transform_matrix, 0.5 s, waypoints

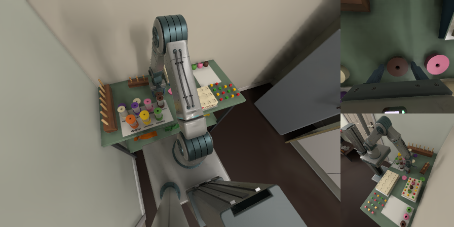R 549 14 17, -1 0 -100, -2 -100 0, 74. Base. Camera -15 127 733, 45 -17 -88, -35 -94 0
matrix: 1.000 -0.018 -0.005 0.549 -0.018 -1.000 -0.004 0.014 -0.005 0.004 -1.000 0.017; gripper: 0.074
base: 0.000 0.000 0.000

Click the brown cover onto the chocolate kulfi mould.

matrix: 1.000 -0.011 -0.004 0.549 -0.011 -1.000 -0.004 0.014 -0.004 0.004 -1.000 0.013; gripper: 0.049
base: 0.000 0.000 0.001
